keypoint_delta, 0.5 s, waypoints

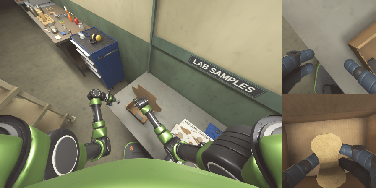R -4 845 385, 18 97 14, 74 -4 -67, 24, tips 0 -20 145, 12 21 147, -12 21 146. L -244 788 388, 8 99 15, 99 -10 8, 44, tips 0 31 146, 12 -30 146, -12 -30 147. Base. Head 0 58. Camera 974, 0 85 53, 100 0 0

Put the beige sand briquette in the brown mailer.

R501541501510499491488501511t500514495i500488496m500490497 L500500500495501500504500501t500500500i500500500m500500500 B500500500
